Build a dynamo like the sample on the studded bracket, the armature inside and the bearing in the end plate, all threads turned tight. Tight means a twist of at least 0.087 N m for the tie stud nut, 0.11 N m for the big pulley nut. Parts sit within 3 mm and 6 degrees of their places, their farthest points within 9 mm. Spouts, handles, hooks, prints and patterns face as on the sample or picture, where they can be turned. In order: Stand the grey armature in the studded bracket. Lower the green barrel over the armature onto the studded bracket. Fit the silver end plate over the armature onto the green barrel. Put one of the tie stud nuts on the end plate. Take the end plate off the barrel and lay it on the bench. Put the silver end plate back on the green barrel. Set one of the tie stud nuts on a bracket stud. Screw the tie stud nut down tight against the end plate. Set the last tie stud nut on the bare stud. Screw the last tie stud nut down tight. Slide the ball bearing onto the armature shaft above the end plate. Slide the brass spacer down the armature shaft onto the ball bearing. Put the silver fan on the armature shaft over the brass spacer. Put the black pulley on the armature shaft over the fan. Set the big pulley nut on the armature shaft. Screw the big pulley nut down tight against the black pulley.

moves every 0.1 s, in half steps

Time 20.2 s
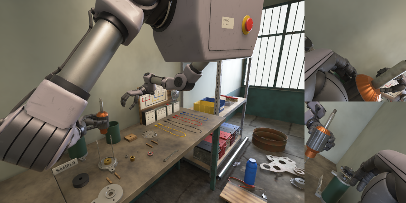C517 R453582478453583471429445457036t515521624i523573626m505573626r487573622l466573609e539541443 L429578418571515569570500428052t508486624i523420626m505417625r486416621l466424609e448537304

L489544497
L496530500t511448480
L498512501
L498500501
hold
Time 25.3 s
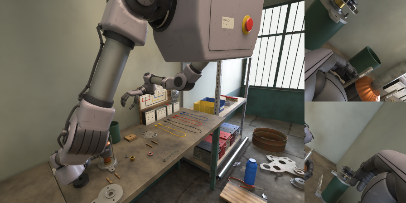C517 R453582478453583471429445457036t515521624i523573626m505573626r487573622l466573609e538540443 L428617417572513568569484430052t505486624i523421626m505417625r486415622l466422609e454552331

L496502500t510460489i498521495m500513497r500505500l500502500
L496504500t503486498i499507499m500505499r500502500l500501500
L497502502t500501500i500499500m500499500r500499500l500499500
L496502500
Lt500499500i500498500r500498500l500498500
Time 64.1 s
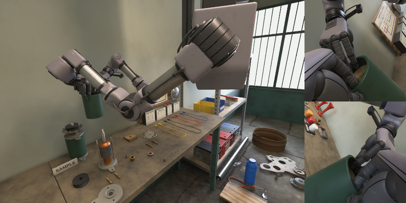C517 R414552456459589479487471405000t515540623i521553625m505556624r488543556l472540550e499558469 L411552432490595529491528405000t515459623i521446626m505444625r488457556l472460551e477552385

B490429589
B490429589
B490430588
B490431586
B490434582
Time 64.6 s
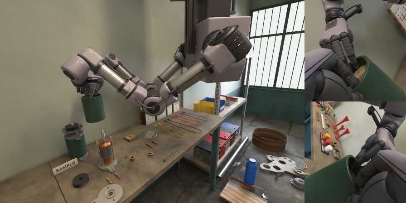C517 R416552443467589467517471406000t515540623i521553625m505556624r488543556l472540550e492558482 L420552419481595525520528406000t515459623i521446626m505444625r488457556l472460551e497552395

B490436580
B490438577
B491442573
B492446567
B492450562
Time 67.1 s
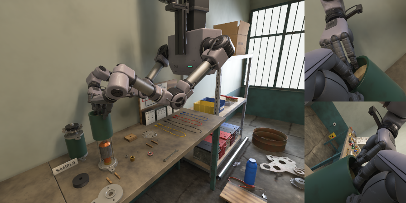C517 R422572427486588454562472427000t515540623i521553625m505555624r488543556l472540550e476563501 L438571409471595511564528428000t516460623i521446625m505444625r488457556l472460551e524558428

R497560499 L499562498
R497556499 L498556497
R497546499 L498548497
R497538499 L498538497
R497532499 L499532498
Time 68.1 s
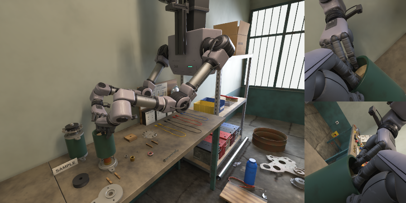C517 R422597427486588454562472427000t515540623i521553625m505555624r488543556l472540550e480568504 L438597409471595511563528428000t516460623i521446625m505444625r488457556l472460551e529564429

R496544500 L498546497
R496546500 L496546498
R497540499 L498542497
R497528499 L498528497
R497514499 L498514497
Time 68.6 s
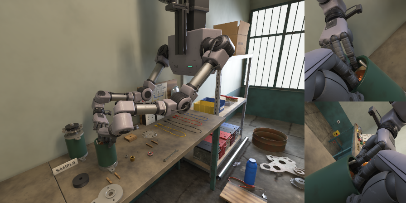C517 R422609427486588454562472427000t515540623i521553625m505555624r488543556l472540550e480568505 L438609409471595511563528428000t516460623i521446625m505444625r488457556l472460551e531564428

R495502499 L495500496
L496496498
hold
hold
hold
R496494500 L496494498t508460474i498530483
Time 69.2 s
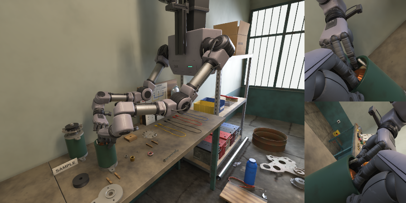C517 R422610427486588454562472427000t515540623i521553625m505555624r488543556l472540550e480568505 L438609409471595511563528428000t516460623i521446625m505444625r488457556l472460551e531564428

R496498500 L496498498
R493500500 L496500498
R495502499m500475481 L496502498
R495502499t509541474 L496504498
R496504500 L496504498
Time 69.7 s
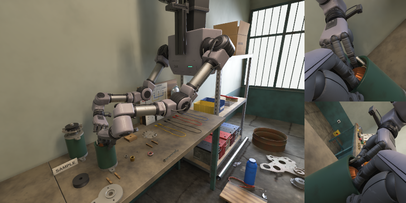C517 R422612427486588454562472427000t515540623i521553625m505555624r488543556l472540550e480568505 L437612409471595511564528428000t515460623i521446626m505444625r488457556l472460551e530564427

R496502500 L498504497
R497502499 L498504497
R497504499
hold
L499504498
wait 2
R497510499t504523490i499489495m500486492 L496510498t504478490i499516493m500511494
Rt501500500i500499500m500499500 Lt499500500i500501500m500501500
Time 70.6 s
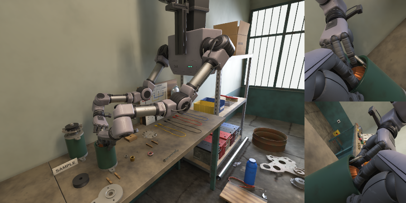C517 R422613427486587454562471427000t515540623i521553625m505556624r488543556l472540550e479568505 L437612409470595511563528428000t515460623i521446626m505444625r488457556l472460551e530564427

Rt500499500i500501500m500501500 L499510498t500501500i500499500m500499500
L500510500500500500500
Rt500500499i500500499m500500499 Lt500500499i500499499m500499499
Rt500499500i500501500
Rt500496500i500504500m500503500 L503504501t500504500i500495500m500495500
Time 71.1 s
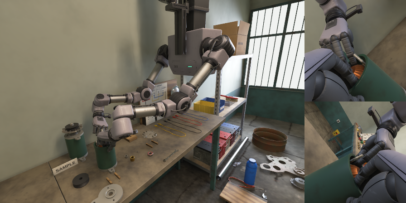C517 R421613427486587454562471427005t515537623i521555625m505558624r488543556l472540550e479568505 L436613408470595511563528428005t515463623i521444625m505442624r488457556l472460551e530564427

Ri500504500m500503500 Lt500505501i501493500m500494501r500502504l500501504
Ri500504500m500503500 Li500495500m500494501r500503506
Rt501500500i500504500m500501500 Lt500502501i500496500m500494501r500503507l500501504
Ri500504501 Lr500501506l500501504
Rt500501500i500504501 L499500505i500496501m500495502l500501504
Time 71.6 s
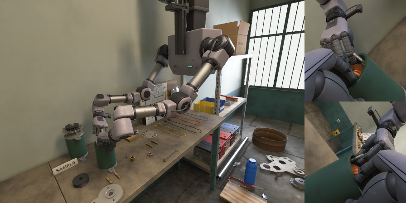C517 R421613427486588454561471427010t515534623i521557624m505561624r488543556l472540550e479568505 L437613408470595511563528428013t515468624i522440624m505438624r489460564l473461556e530564427

R502500499i500505501 Lm500495502l500501503
hold
R502498499i500505502m500499500 L500498507i500496501m500495502
R502494499 L499496505
R502484499 L499486505m500495502
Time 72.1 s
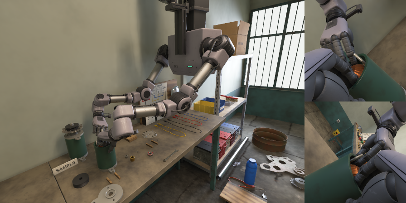C517 R421613427486588454561471427010t515535623i521558624m505561624r488543556l472540550e479568505 L437613408470595511563528428014t515468624i522440625m505437625r489460566l473462559e531564427

R502470499 L500470504m500495502
R498450504i500504501 L503448501i500497501m500497502
R491430512t500499500i500501500r500499502l500499502 L510430489i500501500m500502500
R484418519i500499500m500500501r500499505l501498505 L515418482i500502500m500504499
R478418522t500498501r500499505l501497506 L519420477i500503500m500505499
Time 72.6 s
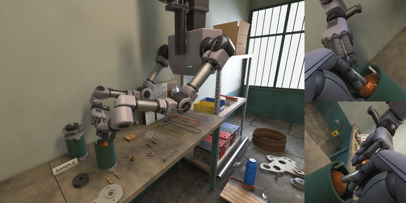C517 R419599430486588454561471426012t515534623i522562626m505560624r488542558l473539553e479568507 L439599406470595511563528428016t515468624i522437626m505435626r489460566l473462559e531565428

R482436520t500499501r500499506l500498505 L518436480m500504499
R487454517r500499505l500500504 L513454483
R494476509r500499504 L508476490
R498490504 L504490495m500501500
R498498501l500500501
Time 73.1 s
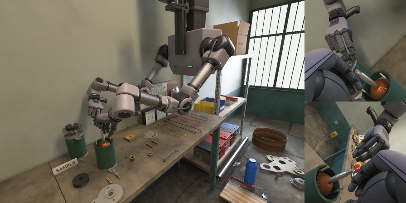C517 R417589433486588454562471427013t515533624i522561626m505560625r489540565l473538559e475566508 L442588403470595511563528428013t515468624i522439626m505439625r489460566l473462559e532565425

Rm500501500r500500501
hold
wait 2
R503500501 L503502501
R504500502 L504502502
hold
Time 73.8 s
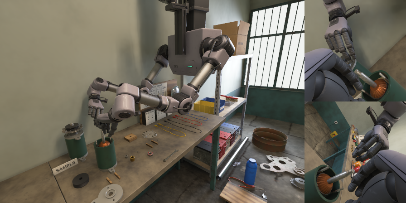C517 R417589433486588454562471427013t515533624i522561626m505561625r489540566l473538559e475567509 L442589403470595511563528428013t515468624i522439626m505439625r489460566l473462559e532565425

hold
hold
Li500499500
Lt500508502i501490502m500506495
Lt499523503i502474503m500517479
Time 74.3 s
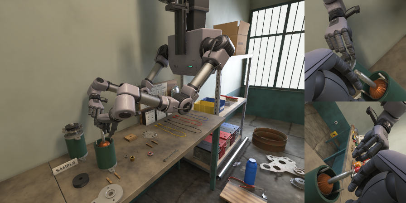C517 R417589433486588454562471427013t515533624i522561626m505561625r489540566l473538559e475567509 L442589403470595511563528428015t515469625i522436626m505441624r489460566l473462559e532565425

Lt500536500i504464500m500518462
Lt500535496i503468496m500507460
Lt501523496m500501475
Lm500500489
Lm500500495
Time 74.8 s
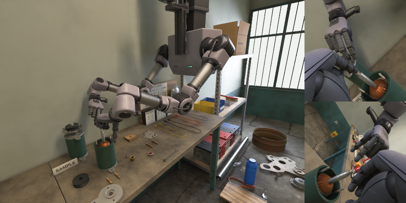C517 R417589433486588454562471427013t515533624i522561626m505561625r489540566l473538559e475567509 L442589403470595511563528428068t515511623i525399626m505457578r489460566l473462559e532565425

hold
hold
R512496500498498497500t500497500i500503500m500502500 L511504496499500498500t500498501i500501500
R526492501498494492500t500494500i501506500m500506500 L525508492t500495501i500504500
R552484501498490485500t500491500i501509500m500509500 L549516484500502496500t500491501i500506499
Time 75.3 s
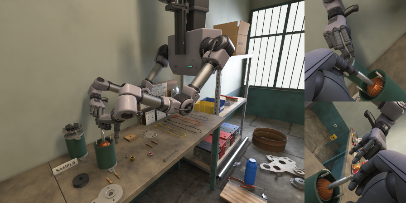C517 R421587433490588453562468428021t515529624i522565626m505565625r489540566l473538559e476567509 L446590402471595510563527428063t515509624i525405627m505456575r489460566l473462559e533566425

R577476500495486477500t500491500i501509500m500509500 L569524479499504491500t500489501i500505499
R600468500496482470500 L593532472500506488500t500489500
R612464500494478466500 L607536468501506486500i500505497
R618460499492476463500 L615538466501506486500t500496496i500507492
R618462499493476462500 L612536465501506486500t500494492i500509488
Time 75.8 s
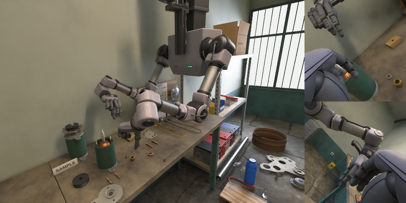C517 R448578433522583449562448441036t515522624i523573626m505572625r489540566l473538559e484573511 L471598394482598511562520425044t516495623i524416621m505456575r489460566l473462559e549575419

R621462499493476462500 L613538467501506486500i500504493
R618462499493478462500 L612538465501506486500t500496493i500503494
R609466499493478465500 L615540466501506486500t500496493i500502497
R593472500494482471500 L615538466499506487500t500497500i500504499m500500499
R564480498497486479500 L610538466499506487500t500489499i499510497m500500497r500499498l500500498
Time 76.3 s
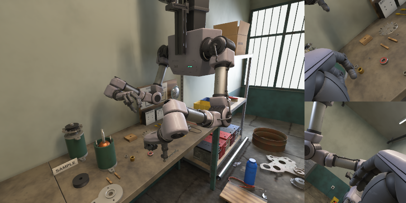C517 R476570433552570452554429455036t515522624i523573626m505573625r489540566l473538559e497578509 L501608386494599511560513421033t516487614i524422613m505456574r489460566l473462559e574579410

R541486498498490485500 L614538464501506486500t500499500i500501500m500501500r500500501l500500501
R521492499 L615538463501506486500t500495498i500503499m500500499r500500499l500500499
L613538467499506487500t500503495i501496498m500500501r500500501l500500501
L611538468499506487500t500503497i501496500
L613538467501506486500t500504499m500500501r500500501
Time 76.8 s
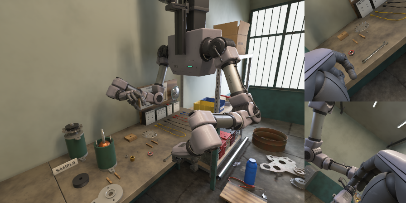C517 R480568434557568453552426457036t515522624i523573626m505573625r489540566l473538559e500579508 L531618377507599511557505418031t516485610i524422611m505457574r489460566l473462559e599574400

L614538464501506486500
L612538465499504487500
L613538467499504487500
L611538468499506487500
L601534469500506488500
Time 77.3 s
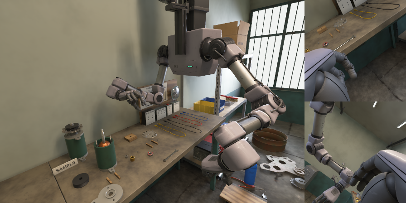C517 R480568433557568453552426457036t515522624i523573626m505573625r489540566l473538559e500579508 L560627368519598510554498416033t516487611i524421612m505457574r489460566l473462559e617564394

L585528474500504488500
L560520483
L536512490500502496500
L516506495
hold
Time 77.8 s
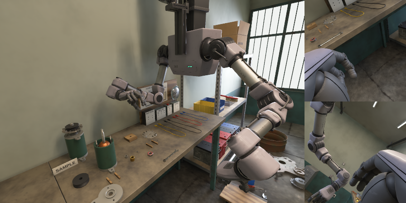C517 R480568433557568453552426457036t515522624i523573626m505573625r489540566l473538559e500579508 L572631365523597510552496415033t516487611i524421612m505457574r489460566l473462559e622560393

L500500500
hold
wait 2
B500500499
B499503494
B499507486
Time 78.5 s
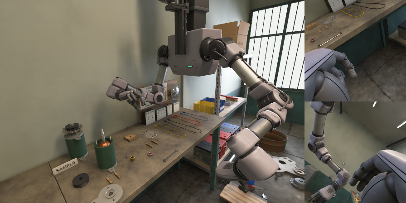C517 R480568434556568453552426456036t515522624i523573626m505573625r489540566l473538559e501579508 L571631364523597510551496414033t516487611i524421612m505457574r489460566l473462559e622560392

B498511477
B497515469
B497519462
B496523455
B496525449
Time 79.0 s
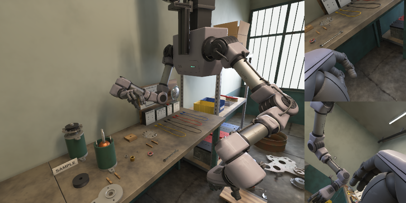C517 R479568438550568446545426450036t515522624i523573626m505573625r489540566l473538559e508579509 L560631357525597506540496408033t516487611i524421612m505457574r489460566l473462559e615560380

B496528443
B496532436
B495534431
B495537425
B495539421
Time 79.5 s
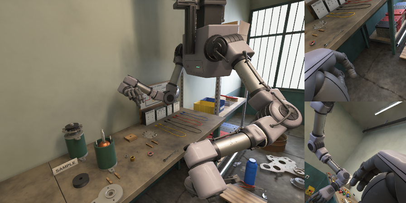C517 R478568447535568435532426441036t515522624i523573626m505573625r489540566l473538559e523579508 L538631349526597500516496401033t516487611i524421612m505457574r489460566l473462559e597560358

B495540419
B495543414
B495543414
B495544412
B495543412
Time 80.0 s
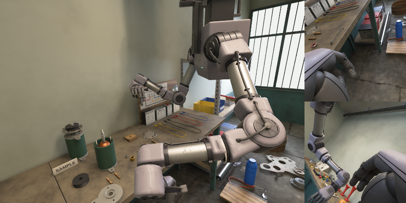C517 R480568457514568428512426434036t515522624i523573626m505573625r489540566l473538559e541579502 L507631346524597492486496401033t516487611i524421612m505457574r489460566l473462559e567560337

B495544411
B495543413
B495543414
B495542415
B495540418
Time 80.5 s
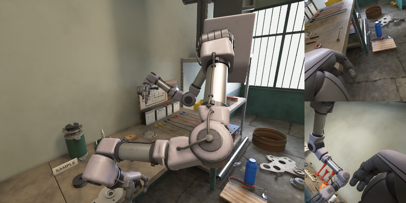C517 R485568467491568427491426433036t515522624i523573626m505573625r489540566l473538559e558579491 L477631353521597485456496410033t516487611i524421612m505457574r489460566l473462559e531560326

B495538423
B495536427
B495534431
B495532436
B496529442
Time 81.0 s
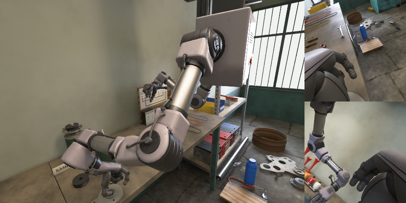C517 R492568473473568431475426437036t515522624i523573626m505573625r489540566l473538559e568579478 L455631364517597481435496424033t516487611i524421612m505457574r489460566l473462559e500560325

B496525450
B497522455
B497518462
B498514470
B498511478
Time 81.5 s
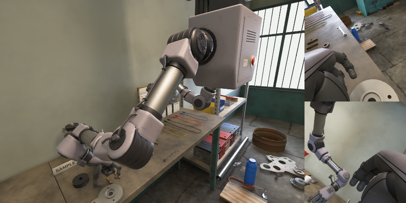C517 R496568476464568436467426441036t515522624i523573626m505573625r489540566l473538559e572579469 L444631374514597479425496434033t516487611i524421612m505457574r489460566l473462559e482560329

B498507486
hold
hold
hold
hold
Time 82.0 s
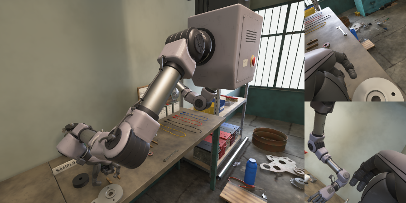C517 R496568476463568436466426442036t515522624i523573626m505573625r489540566l473538559e573579468 L443631375513597479424496435033t516487611i524421612m505457574r489460566l473462559e479560329

hold
hold
R500498500 L504498495
L507496489500498500500
R500496500 L509494483500496500500
R500496500 L509494480500496500500
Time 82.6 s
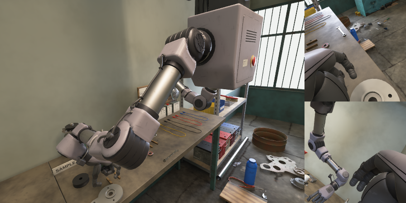C517 R496568476463568436466426442036t515522624i523573626m505573625r489540566l473538559e573578468 L444630373514597479425496434033t516487611i524421612m505457574r489460566l473462559e479557326

R500496500 L510494482499496498500
R500496500 L510494485
hold
hold
hold
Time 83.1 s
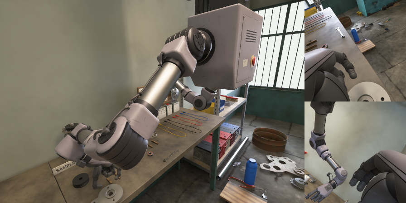C517 R496567476463568436466426442036t515522624i523573626m505573625r489540566l473538559e572578468 L446629370515597478426496433033t516487611i524421612m505457574r489460566l473462559e479553322

L500510500
L500524500500498500500
L498542501
L497552502
L499550503
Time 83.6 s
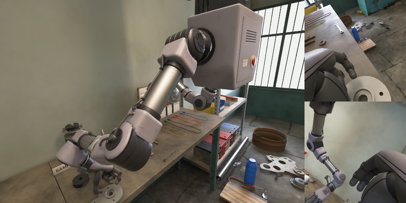C517 R496567476463568436466426442036t515522624i523573626m505573625r489540566l473538559e572578468 L446637370515597479427497432033t516487611i524421612m505457574r489460566l473462559e481560327

L501540502
L499526498
L497514499
hold
hold
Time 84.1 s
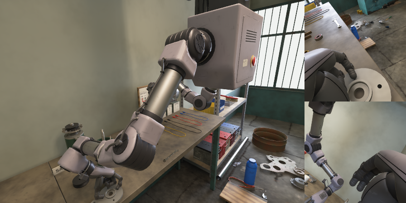C517 R496567476463568436466426442036t515522624i523573626m505573625r489540566l473538559e573578468 L446643370515597479427496432033t516487611i524421612m505457574r489460566l473462559e483564332

Lt500498498i500502498
Lt500495497i500505498
hold
Lt500496499i500504499
Lt500495500i500505500
Lt500495500i500502500
Lt500499500
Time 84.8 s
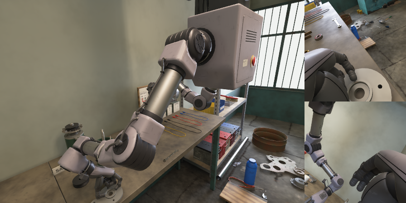C517 R496567476463568436466426442036t515522624i523573626m505573625r489540566l473538559e573578468 L445643370515597479427496432024t516481609i523427610m505457574r489460566l473462559e483564332

Lt500494498i499507497m500500499r500500499l500500499
Lt501488497i499513495m500500497r500500497l500500497
Lt502483495i499517493
Lt502483495m500500497r500500497l500500498
Lt502482495m500500497r500500497l500500498
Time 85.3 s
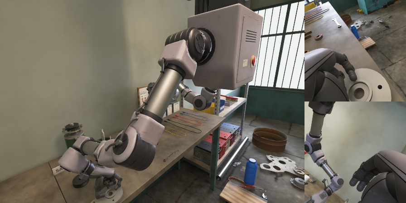C517 R496567476463568436466426442036t515522624i523573626m505573625r489540566l473538559e573578468 L445643370515597479427496432023t515480609i523427610m505456571r489460563l473462556e483564332

Li499518493m500500497l500500498
Lm500500497r500500497l500500498
hold
R500502500 Lt504482495i499518492m500500497r500499497l500499498
R496508505503500498500 L502500499
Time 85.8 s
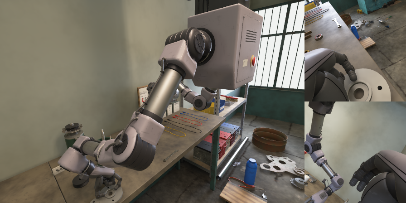C517 R496567476463568436466426442036t515522624i523573626m505573625r489540566l473538559e573578468 L445643370515597479427496432023t514480609i523427610m505456566r488459558l473462554e483564332

R487516510507502496500 L502496499m500500497r500499498l500499498
R470530520511506491500 L500482500
R457548529516510488500 L494468501500498500500
R442562540521514485500 L483448503500492500500t505482494m500499499r500499499l500499499
R434574545524516481500 L472432503500486500500
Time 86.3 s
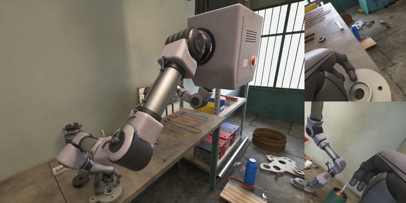C517 R488577482465577446456436437036t515522624i523573626m505573625r489540566l473538559e566575469 L445637370515597479428496430023t514480609i523427610m505456563r488458556l472461552e481560328

R427578549527516479500 L456414505500480500500
R425580550530516480500 L443406506500474500500
R425580550530518480500 L435404509502470499500
R428580551530518480500 L433404510502468499500
R437570543525514483500 L435406509500468500500
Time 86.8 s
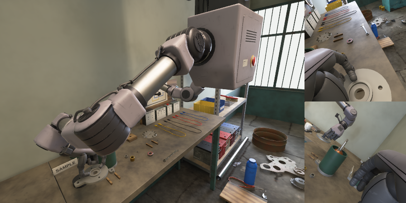C517 R470598495475592470437461433036t515522624i523573626m505573625r489540566l473538559e552564473 L431614372519597483446496416024t515480610i523427610m505455563r488458556l472460551e468540320

R446560538521512485500 L433404510500466500500
R462540526515510491500 L436408510500468500500
R477524516511508496500 L438412514500468500500
R491512508508504498500 L439422527500468500500
R495504503 L445440545502468499500
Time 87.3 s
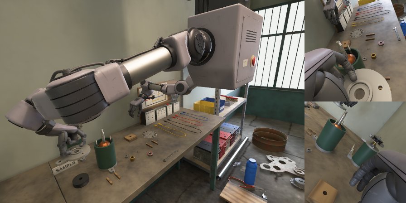C517 R461608502482597482430475433036t515522624i523573626m505573625r489540566l473538559e545555478 L414591377523597489473495404024t515480610i523427610m505455563r488458556l472460551e461524320

L461464568502468499500
L478480583500468500500
L506494592498470501500
L531498594501468502500
L554500589501468502500
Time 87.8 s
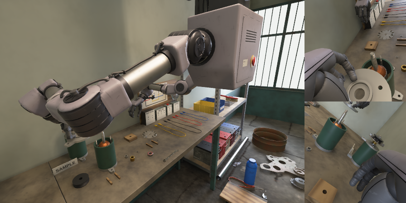C517 R461608502482597483430475433036t515522624i523573626m505573625r489540566l473538559e545555478 L412585397526597496500496400024t515480610i523427610m505455563r488458556l472460551e460534325

L566500586500468500500
L568502578500472500500
L559502567503476501500
L542500547503482501500
L525498529500490500500
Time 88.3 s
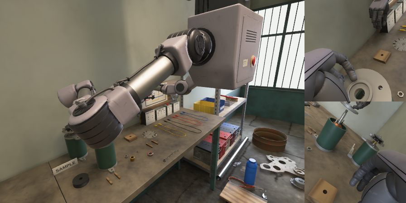C517 R461608502482597483430475433036t515522624i523573626m505573625r489540566l473538559e545555478 L427586416526597502524496403024t515480610i523427610m505455563r488458556l472460551e466541324

L511498514500496500500
hold
hold
hold
hold
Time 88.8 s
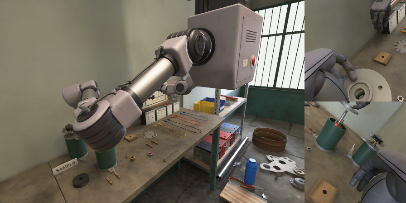C517 R461608502482597483430475433036t515522624i523573626m505573625r489540566l473538559e545555478 L428586417525597503525496403024t515480610i523427610m505455563r488458556l472460551e466543325

R500492500e500494500 L500492500e500492500
R500480500e500480500 L500480500t505481493r500499500e500480500
R500464500e500464500 L500464500e500464500
R500454500e500456500 L498452501e499454498
R500444500e499456498 L500442500e495444496
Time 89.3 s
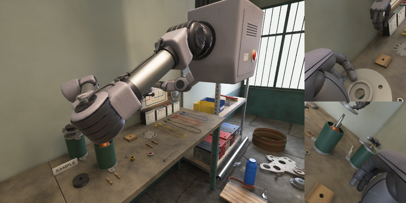C517 R461601502482597483430475433036t515522624i523573626m505573625r489540566l473538559e545549477 L428579417525597503525496403024t516480610i523427610m505455563r488457556l472460551e466537325

R499448498e499458498 L500446500e495444496
R499450498e500456500 L500450500e496450498
R500458500e501456502 L500456500e500456500
R501458502e501456502 L500456500e500458500
R500458500e501456502 L498458501e500458500
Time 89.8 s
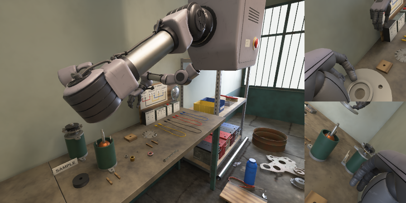C517 R461589502482597483430475433036t515522624i523573626m505573625r489540566l473538559e545538477 L428566417525597503525496403024t516480610i523427610m505455563r488457556l472460551e466524324

R500456500e500456500 L498456501e500456500
R500456500e500456500 L500456500e500456500
R500456500e499454503 L500454500e500454500
R498456501e499454503 L500456500e500454500
R500462500e499456503 L500460500e501460502
